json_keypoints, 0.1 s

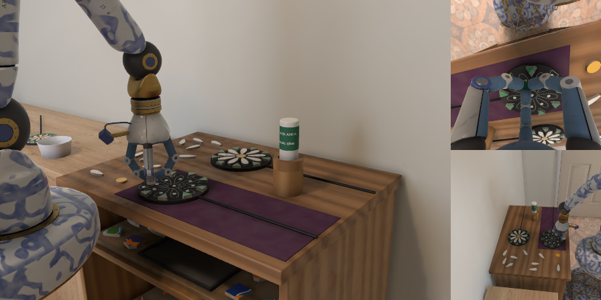R 328 -66 41, 0 0 -100, 70 72 0, 9, tips 0 -13 131, 11 6 131, -11 6 131. Base. Camera -233 -760 391, 72 62 -31, 65 -76 -3
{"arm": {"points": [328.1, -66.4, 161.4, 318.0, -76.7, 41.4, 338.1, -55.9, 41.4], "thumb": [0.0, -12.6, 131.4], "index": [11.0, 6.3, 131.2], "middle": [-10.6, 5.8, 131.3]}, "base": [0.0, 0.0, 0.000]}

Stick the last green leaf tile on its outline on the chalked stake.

{"arm": {"points": [336.7, -32.6, 154.9, 331.5, -41.3, 34.9, 341.4, -23.9, 34.9], "thumb": [0.0, -8.0, 128.6], "index": [4.5, 2.7, 127.1], "middle": [-3.9, 2.2, 127.1]}, "base": [0.1, 0.1, 0.000]}
